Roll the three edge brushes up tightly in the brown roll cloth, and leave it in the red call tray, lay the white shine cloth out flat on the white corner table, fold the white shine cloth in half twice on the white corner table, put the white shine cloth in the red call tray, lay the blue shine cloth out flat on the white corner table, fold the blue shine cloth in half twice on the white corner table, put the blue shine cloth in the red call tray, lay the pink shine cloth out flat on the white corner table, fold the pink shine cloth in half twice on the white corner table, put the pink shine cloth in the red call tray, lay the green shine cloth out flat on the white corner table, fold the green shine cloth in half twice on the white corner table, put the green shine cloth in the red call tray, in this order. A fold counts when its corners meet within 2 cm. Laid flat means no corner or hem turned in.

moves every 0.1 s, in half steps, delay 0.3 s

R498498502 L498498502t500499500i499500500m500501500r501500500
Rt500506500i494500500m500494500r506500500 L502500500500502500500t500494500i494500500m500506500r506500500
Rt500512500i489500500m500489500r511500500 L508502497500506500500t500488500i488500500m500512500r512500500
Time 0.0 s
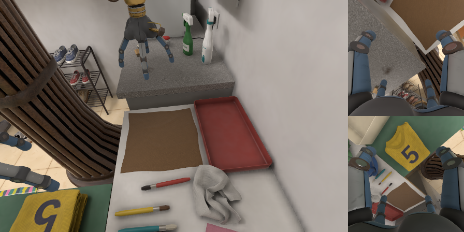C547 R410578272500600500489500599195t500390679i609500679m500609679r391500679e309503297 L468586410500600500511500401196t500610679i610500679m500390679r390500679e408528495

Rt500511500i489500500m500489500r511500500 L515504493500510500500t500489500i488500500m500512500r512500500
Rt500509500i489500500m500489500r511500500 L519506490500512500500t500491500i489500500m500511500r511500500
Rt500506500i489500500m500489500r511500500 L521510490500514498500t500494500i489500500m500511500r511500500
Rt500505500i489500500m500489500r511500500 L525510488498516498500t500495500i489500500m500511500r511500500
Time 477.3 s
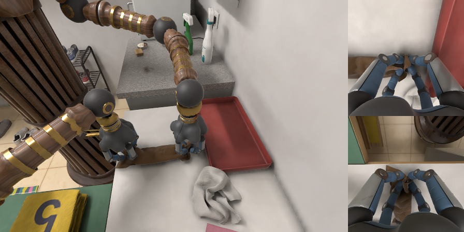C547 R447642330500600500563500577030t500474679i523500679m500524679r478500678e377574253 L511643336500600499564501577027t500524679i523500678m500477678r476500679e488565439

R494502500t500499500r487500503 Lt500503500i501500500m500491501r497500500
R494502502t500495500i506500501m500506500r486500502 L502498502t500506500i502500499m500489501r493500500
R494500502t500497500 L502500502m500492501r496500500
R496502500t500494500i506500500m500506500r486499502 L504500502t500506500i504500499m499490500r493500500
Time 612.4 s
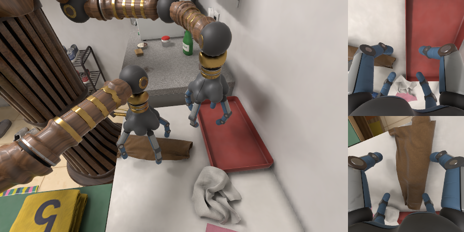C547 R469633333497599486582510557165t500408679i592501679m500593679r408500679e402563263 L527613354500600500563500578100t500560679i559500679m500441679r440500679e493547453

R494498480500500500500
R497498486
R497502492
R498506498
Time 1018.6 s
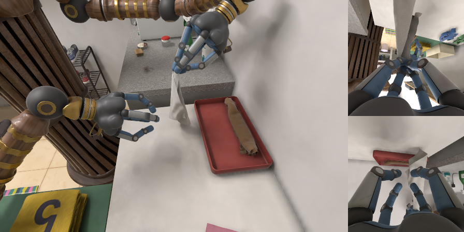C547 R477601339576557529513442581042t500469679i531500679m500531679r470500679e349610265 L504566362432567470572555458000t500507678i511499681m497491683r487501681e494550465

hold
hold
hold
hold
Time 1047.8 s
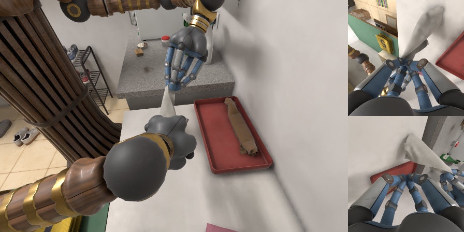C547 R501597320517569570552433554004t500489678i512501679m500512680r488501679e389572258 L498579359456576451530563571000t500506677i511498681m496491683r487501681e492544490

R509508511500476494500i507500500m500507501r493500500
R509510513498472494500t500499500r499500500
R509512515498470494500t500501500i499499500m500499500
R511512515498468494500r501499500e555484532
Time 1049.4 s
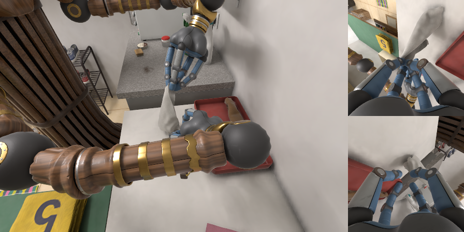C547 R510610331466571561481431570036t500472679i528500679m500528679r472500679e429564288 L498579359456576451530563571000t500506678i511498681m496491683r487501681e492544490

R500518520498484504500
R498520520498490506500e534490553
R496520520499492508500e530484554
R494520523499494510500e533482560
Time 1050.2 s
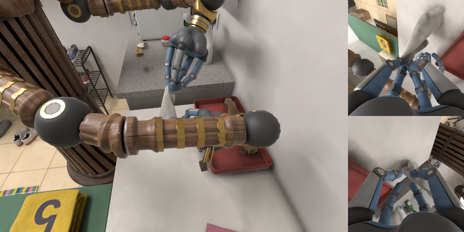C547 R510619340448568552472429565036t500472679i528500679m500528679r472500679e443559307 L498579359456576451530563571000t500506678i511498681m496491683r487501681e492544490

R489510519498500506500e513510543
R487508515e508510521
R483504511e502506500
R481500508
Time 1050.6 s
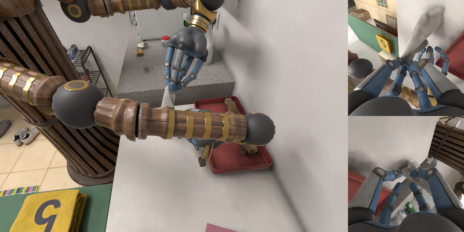C547 R509623345442564551478428565036t500472679i528500679m500528679r472500679e446558315 L499579359456576451530563571000t500506678i511498681m496491683r487501681e492544490

R478498506
R478498506500500500500
R478498506
R478500506
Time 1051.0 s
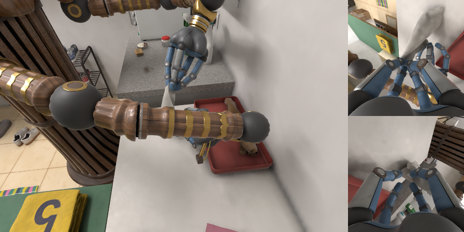C547 R506624347442563551479428566036t500472679i528500679m500528679r472500679e444557309 L498579359456575451530563571000t500506678i511498681m496491683r487501681e492544490

R478498504
R482498501
R486498501
R490498501
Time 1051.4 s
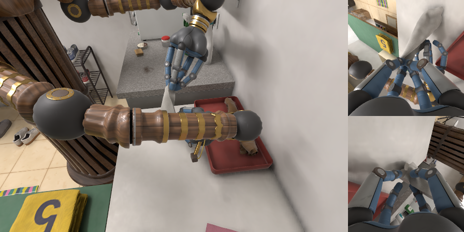C547 R502625348441563551479428566036t500472679i528500679m500528679r472500679e441556303 L498579359456575451530563571000t500506678i511498681m496491683r487501681e492544490

hold
hold
hold
hold
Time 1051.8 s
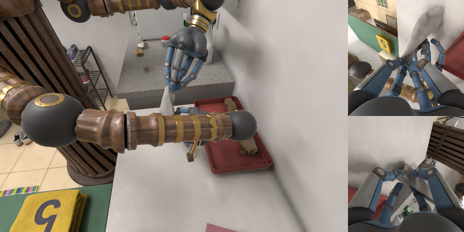C547 R500625348441563551479428566036t500472679i528500679m500528679r472500679e439556301 L498579359456576451530563571000t500506678i511498681m496491683r487501681e492544490

hold
R496500498
hold
R496498500
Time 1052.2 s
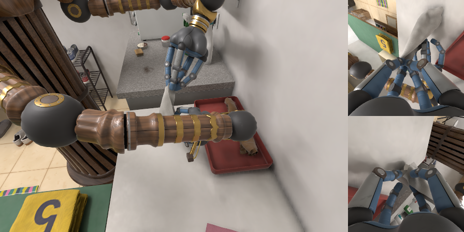C547 R500625348441563551479428566036t500472679i528500679m500528679r472500679e439556301 L498579359456576451530563571000t500506678i511498681m496491683r487501681e492544490

hold
hold
hold
hold
hold
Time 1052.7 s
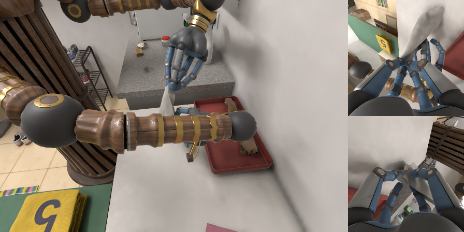C547 R500625348441563551479428566036t500472679i528500679m500528679r472500679e439556300 L498579359456576451530563571000t500506678i511498681m496491683r487501681e492544490

hold
R494498498
R492496499
R492496497
R492496497
R492496497
R494496498
hold
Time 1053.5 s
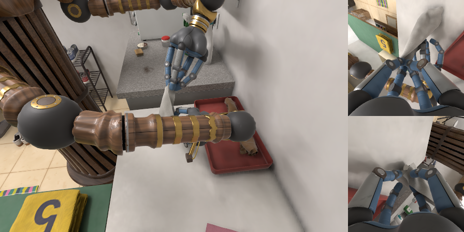C547 R499624348441563551479428566036t500472679i528500679m500528679r472500679e438556299 L498579359456576451530563571000t500506678i511498681m496491683r487501681e492544490

R496498500
Rt500506500i494500500m500495500r505500500
hold
Rt500506500i494500500m500495500r505500500
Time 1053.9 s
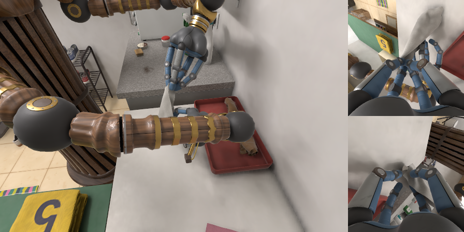C547 R498624347441563551479428566036t500472679i528500679m500528679r472500679e438555298 L498579359456576451530563571000t500506678i511498681m496491683r487501681e492544490

Rt500506500i494500500m500495500r506500500
Rt500506500i494500500m500495500r505500500
Rt500506500i494500500m500495500r506500500
Rt500506499i493500499m500494499r506500499
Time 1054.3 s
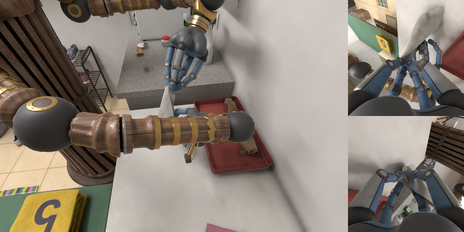C547 R498624347441563551479428566025t500479679i522500679m500523679r477500679e438555298 L498579359456576451530563571000t500506678i511498681m496491683r487501681e492544490

Rt500506499i493500499m500494499r506500499
Rt500506500i494500500m500495500r506500500
Rt500505500i494500499m500495500r505500500
Rt500506499i492500499m501494499r505500500
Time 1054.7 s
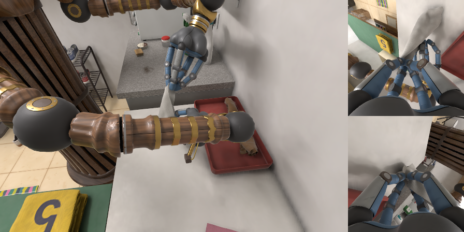C547 R498624347441563551479428566011t500486679i515500679m500517679r484500679e438555298 L498579359456576451530563571000t500506678i511498681m496491683r487501681e492544490

Ri490499499m501492498r506500499
Rt500503498i494499499m501496498r507500499
Ri496499497r508500501
Rr508500500
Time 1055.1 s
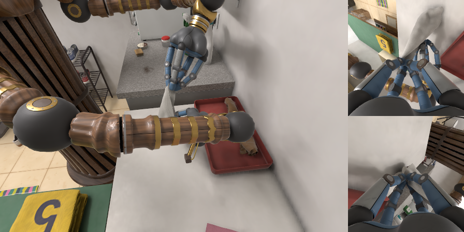C547 R498624347441563551479428566008t500489681i513501682m499517681r488500680e438555298 L498579359456576451530563571000t500506678i511498681m496491683r487501681e492544490

Rt500506497i488499494m501490495r511499496
Rt500514492i476500487m501479488r519499485
Rt500521487i466500479m501469480r529499477
Rt500524485i464500476m501466477r531499474
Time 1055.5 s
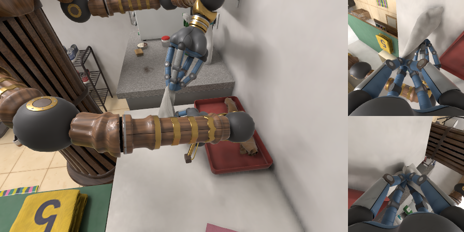C547 R498624347441563551479428566009t500488680i513500682m499517681r491501683e438555298 L498579359456576451530563571000t500506678i511498681m496491683r487501681e492544490

Rr531499476
hold
hold
hold
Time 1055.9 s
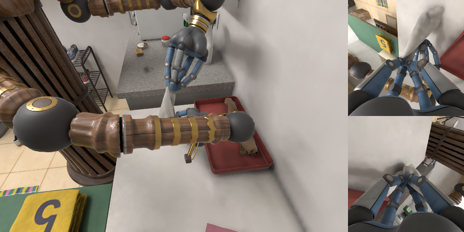C547 R498624347441563551479428566005t500490679i509501681m497515680r492501680e438555298 L498579359456576451530563571000t500506678i511498681m496491683r487501681e492544490

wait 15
R496494496498504498500 L498498500502496500500
R497492492498508496500 L498500502502494502500
R497488486496510496500e493484487 L496500502504490502500
R497488484494512496500 L496500502504488502500
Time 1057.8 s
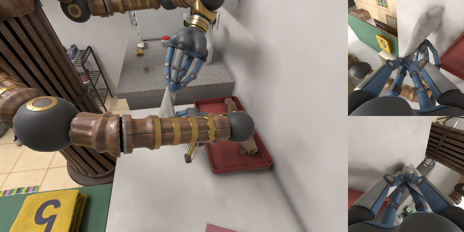C547 R498624347442563551479428566006t500490680i510501681m497515680r492501680e437555297 L498579359457576451529563572000t500506678i511498681m496491683r487501681e492543490

R499484482493514493500 L496498502504486502500
R498484480493514493500 L496500502504484502500
R498482478491516493500 L496500502504482502500e497486512
R500482478489518493500 L496500504504482502500
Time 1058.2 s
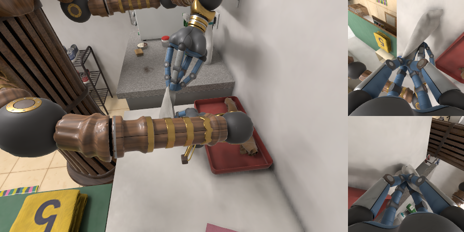C547 R499622344448567553483431570006t500490680i510501681m497515680r492501680e433550290 L499580359459576450523562575000t500506678i511498681m496491683r487501681e492542492

R498482478491516493500 L496500504506482502500
R498482478491516493500 L496500504506482502500
R500484480491516493500 L498500504504482502500
R499484482493516493500 L496500504504484502500
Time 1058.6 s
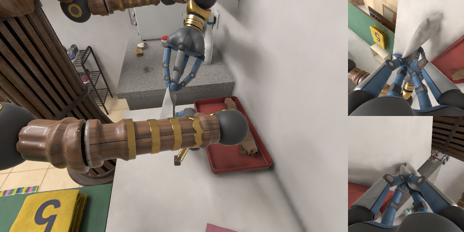C547 R499619339458573554488437577006t500490680i510501681m497515680r492501680e426544282 L498580360465578448511559580000t500506678i511498681m496491683r487501681e491538496

R499486484493514493500e483476483 L496500502504486502500
R499488484494510494500e487480491 L496500502502488502500e500490500
R499490488496508496500 L498500502502490502500
R498492494498506498500 L498498502502494502500
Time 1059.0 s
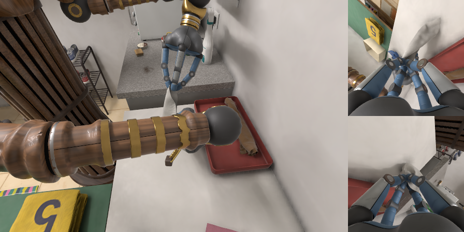C547 R500616335469579553494442581006t500490680i510500681m497515680r492501680e420538276 L498581360471579447500556583000t500506678i511498681m496491683r487501681e490535498

R498496496498504498500
L498498502500498500500
hold
hold
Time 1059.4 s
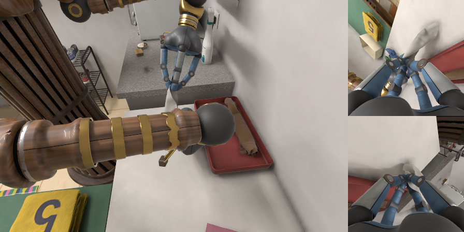C547 R500614333474581552497445583006t500490680i510500681m497515680r492501680e418536274 L498581360473580446494554584000t500506677i511498681m496491683r487502681e490533499

hold
hold
L498500500
L498500498
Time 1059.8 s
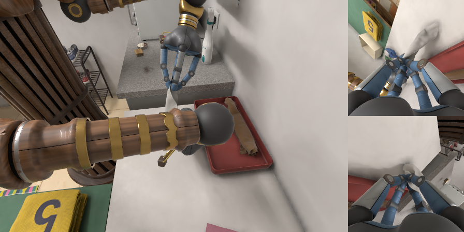C547 R500614332474581552497445584006t500490680i510500681m497515680r492501680e418536273 L498581361473580446494554584000t500506678i511498681m496491683r487502681e490533499

hold
hold
hold
hold
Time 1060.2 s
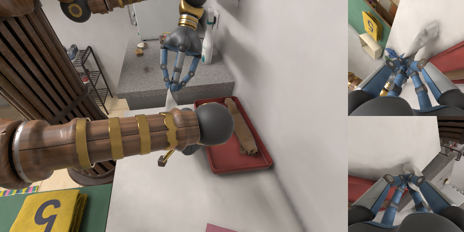C547 R500614332474581552497445584006t500490680i510500681m497515680r492501680e418536273 L498581360473580446494554584000t500506678i511498681m496491683r487502681e490533499

hold
R498498502e508516505
Re506538502
Re502558498
Re502564500 Le502504496
Re504560504
Re507560507
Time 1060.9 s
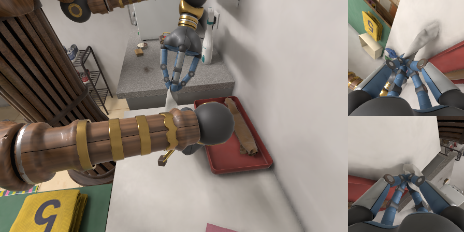C547 R500614333474581552497445584006t500490680i510500681m497515680r492501680e417542272 L498581360473580446494554584000t500506678i511498681m496491683r487502681e490533499

Re505562510
Re507562513
Re509562517
Re510556519
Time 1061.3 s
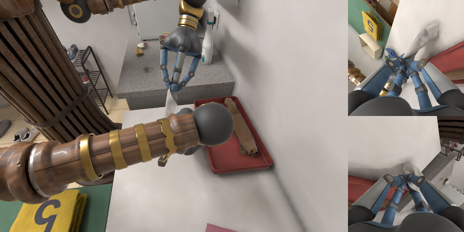C547 R500614332474581552497445584006t500490680i510500681m497515680r492501680e416555272 L498581360473580446494554584000t500506678i511498681m496491683r487502681e490533499

Re510558523
Re512554525
Re512544525
hold
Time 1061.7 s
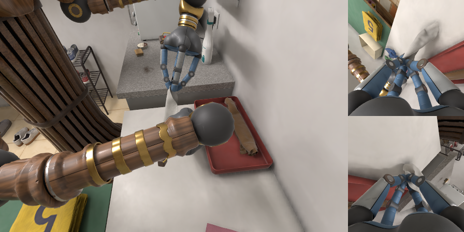C547 R500614332474581552497445584006t500490680i510500681m497515680r492501680e416568275 L498581360473580446494554584000t500506678i511498681m496491683r487502681e490533499

hold
hold
hold
hold
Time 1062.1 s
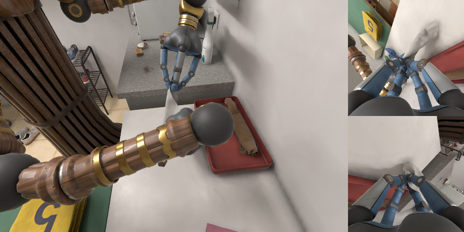C547 R500614333474581552497445584006t500490680i510500681m497515680r492501680e416574277 L498581360473580446494554584000t500506678i511498681m496491683r487502681e490533499

Le503514492
Le505538492
Le507552487
Le505550488
Le505550486
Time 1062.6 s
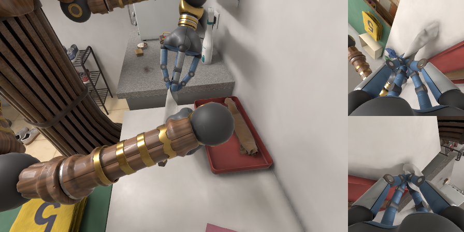C547 R500614333474581552497445584006t500490680i510500681m497515680r492501680e417574277 L498581360473580446494554584000t500506678i511498681m496491683r487502681e490537499

Re507502507 Le503540486
hold
hold
hold
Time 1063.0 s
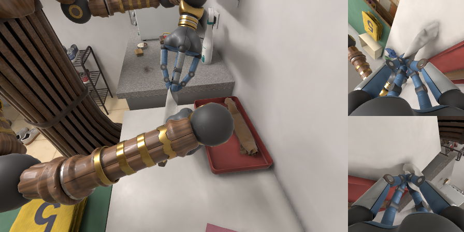C547 R500614333474581552497445584006t500490680i510500681m497515680r492501680e417574277 L498581360473580446494555584000t500506677i511498681m496491683r487502681e491546497

hold
hold
hold
hold
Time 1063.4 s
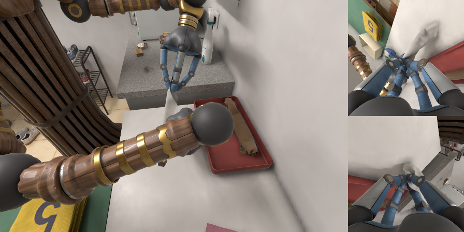C547 R500614333474581552497445584006t500490680i510500681m497515680r492501680e417574277 L498581360473580446494554584000t500506677i511498681m496491683r487502681e491546497

hold
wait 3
R498494498498504498500e502492498 L498498502502496498500
R498488494496508496500e497480488 L496500504502492498500
R497482490494510494500e491474483 L496500504504488496500
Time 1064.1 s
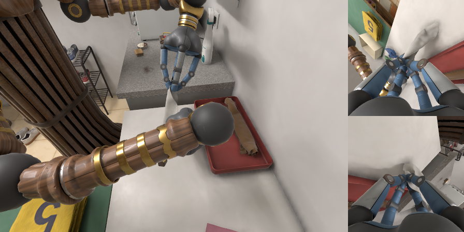C547 R500614333474581552497445584006t500490680i510500681m497515680r492501680e417574277 L498581360473580446494554584000t500506678i511498681m496491683r487502681e491546497

R499482486494512494500e486474481 L496500506504486496500
R501478484493514493500e486478481 L496500506506482496500
R501478484491516493500 L496502506506480494500
R499476484489516493500 L498502506506480494500
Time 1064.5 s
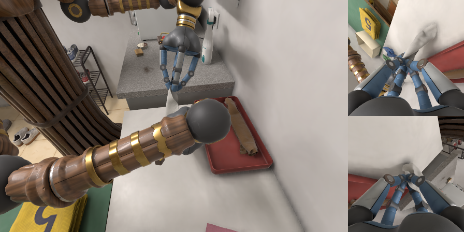C547 R501612331479584551501449586006t500490680i510500681m497515680r492501680e413569273 L498582361479582446490553584000t500506678i511498681m496491683r487502681e490543499

R499474484489518491500 L499502508506480494500
R501472484489520491500 L496502506507478493500
R501472482491520491500 L496500506507476493500
R499472482489518491500 L496502506507478493500
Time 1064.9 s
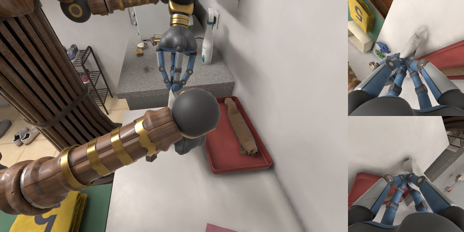C547 R501607327490588546509454589006t500490680i510500681m497515680r492501680e408566268 L499583362490585448479550584000t500506678i511498681m496491683r487502681e489537501

R499472484489518491500 L496502506507478493500
R501474488489520491500e485478487 L496502504507478493500e497462488
R501476488489520491500 L496502504507478493500
R499476490489516493500 L496500504506480496500
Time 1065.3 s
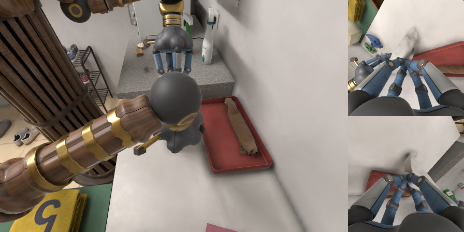C547 R502602322503592539519461590006t500490680i510500681m497515680r492501680e403562263 L499583363503588452467546582000t500506678i511498681m496491683r487502681e489529501

R497478492491516493500 L496500504506482496500
R498480496491516493500 L498500504508482495500
R498480498491516493500 L496500502508482497500
R498480498491516491500 L496498500508482497500e500472472
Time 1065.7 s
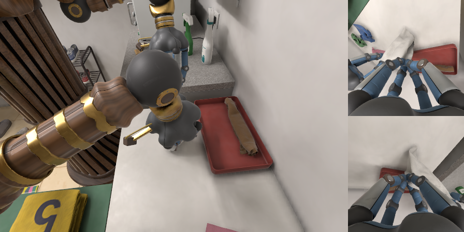C547 R503597319514594531529467590006t500490680i510500681m497515680r492501680e399558260 L499584364514589457456544578000t500506678i511498681m496491683r487502681e488522498

R498480498489516491500 L496500502508482497500
R498480498489518493500 L496500502508482497500
R498480500489518493500 L496500502510480497500
R498482500489516493500e496480496 L498498502510480497500
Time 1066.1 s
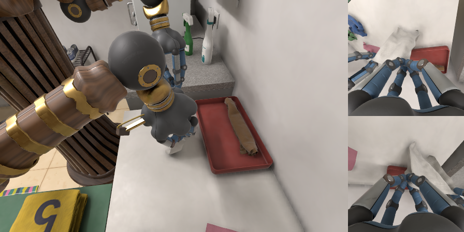C547 R503593318523595522539470587006t500490680i510500681m498515680r492502680e397555259 L499584364521591465446541574000t500506678i511498681m495491683r487502681e488515492

R498484498491516493500e496478496 L498500502508482497500
R498484498491516493500 L500502504508484497500
R500484500491514493500 L500502502508486499500
R500486502494512494500 L500498502506488500500
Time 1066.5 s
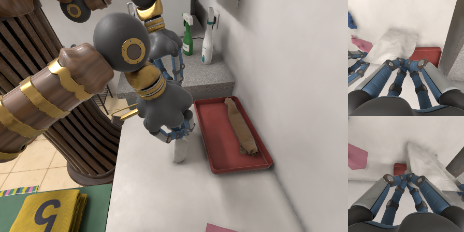C547 R503589317530595511549475584005t500490680i510500681m498515680r492502680e395550258 L499584364527593475437537568000t500506677i510497681m495491683r487501681e487510485

R498488502494510494500 L498498502506490498500e504508478
R496488502494508496500 L496498502504492498500e509524481
R496490502496506498500 L498498502502494500500e509526487
R500494502498504498500 L498498502502496500500e507518489
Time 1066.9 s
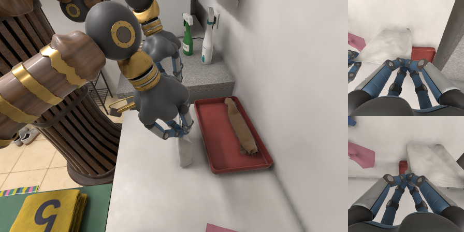C547 R504586316536593502556477580006t500490680i510500681m498515680r492502680e395547257 L499585365530594483430534563000t500506678i510497681m495491683r487502681e487508480

R500498502 Le504508494
hold
hold
hold
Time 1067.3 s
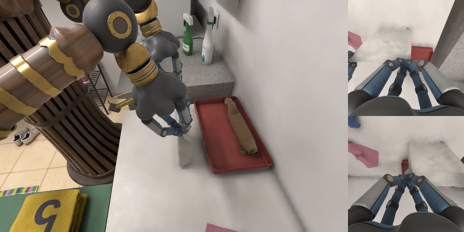C547 R504585316537593498559478578006t500490680i510500681m498515680r492502680e396545258 L499585365531594486428533561000t500506678i510497681m495491683r487502681e489511478

hold
hold
R500498504 L500500504
hold
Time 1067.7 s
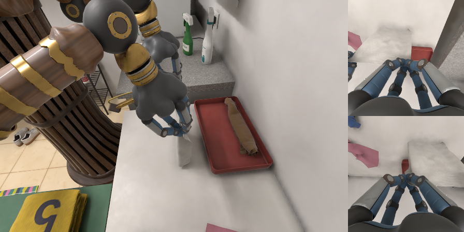C547 R504585316537593498559478578006t500490680i510500681m498515680r492502680e396545258 L499585365531594486428533561000t500506678i510497681m495491683r487502681e488511478

hold
hold
hold
hold
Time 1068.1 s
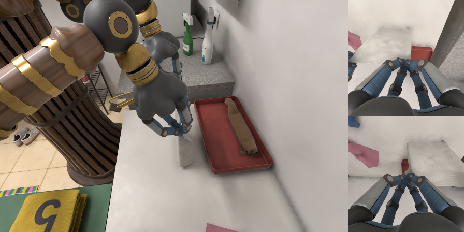C547 R504585316537593499559478578006t500490680i510500681m498515680r492502680e396545258 L499585365531594486428533561000t500506678i510497681m495491683r487502681e488511478

hold
hold
hold
hold
